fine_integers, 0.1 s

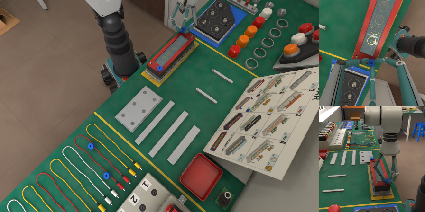R 270 260 862, 0 0 -100, -98 -20 0, 18, tips 0 -16 198, 12 9 198, -12 10 199. Base. Camera 757 -139 1483, -31 17 -93, 50 87 -1
26952,26023,86165,-24341,19815,-26,1849,0,-1628,19820,1194,880,19793,-1233,992,19883,0,0,0

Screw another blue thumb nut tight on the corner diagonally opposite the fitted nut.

26957,26097,86189,-23303,21040,5,340,0,-323,19424,-706,580,19193,-133,-1108,19083,7,23,1
